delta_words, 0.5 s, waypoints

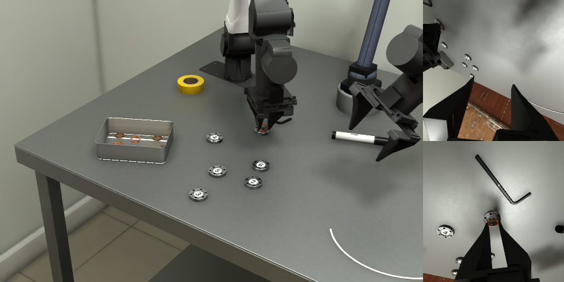R 106 749 1272, 2 100 -10, 98 -1 19, 20. L 279 674 1083, -64 77 -4, 54 40 -74, 75. Camera 771, 0 53 85, 100 0 0

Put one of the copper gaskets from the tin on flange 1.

R down 3 away 1 tipaway 2 open 15 L right 0 tipaway 0
